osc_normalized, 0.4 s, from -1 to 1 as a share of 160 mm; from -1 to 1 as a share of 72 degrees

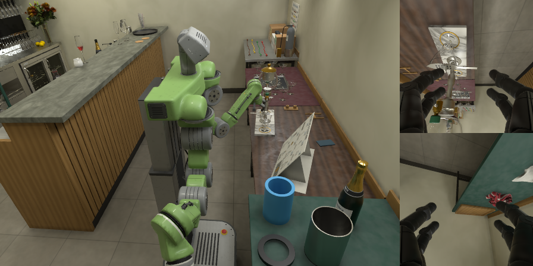R 157 -815 372, 26 -66 -71, 93 38 0, 99, tips 19 -58 147, 18 58 147, -18 58 147, -18 -58 147. L 340 541 238, 7 60 -80, -99 11 -1, 75, tips 18 46 147, 18 -45 147, -18 -46 147, -18 45 147. Base. Camera 234 -1011 1022, -15 83 -53, 99 13 -7

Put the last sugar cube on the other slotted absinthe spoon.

done
